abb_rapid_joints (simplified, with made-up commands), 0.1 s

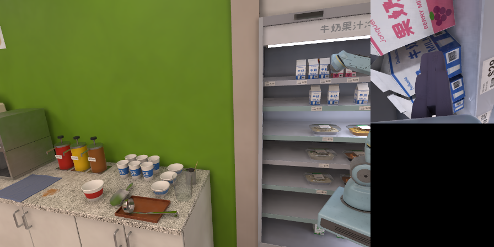R joints -12 -16 -42 89 -67 52 -58, 331 -365 665, 45 -82 -34, -16 31 -94, 0. Torso joints 594. Base. Camera -117 1254 777, 73 -64 -25, -67 -74 -8
MoveAbsJ [-12.4,-16.1,-41.8,89.3,-67.5,51.7,-58.0], v10, fine, tool0;
g_MoveTo 0.0;
Set_torso [593.7];
Set_base [0.0,0.0,0.0];

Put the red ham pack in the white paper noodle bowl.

MoveAbsJ [-14.5,-13.9,-46.3,87.4,-64.1,49.4,-59.4], v200, fine, tool0;
